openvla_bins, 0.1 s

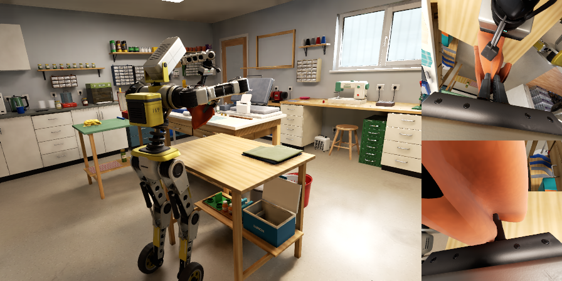R -40 -210 1747, -52 62 58, 57 -25 78, 8. L -59 -388 1708, -27 84 48, -58 25 -78, 7. Base. Camera 549, -5 -96 -27

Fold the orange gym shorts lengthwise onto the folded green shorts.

128 128 128 128 128 128 17 128 128 128 128 128 128 13 128 128 128
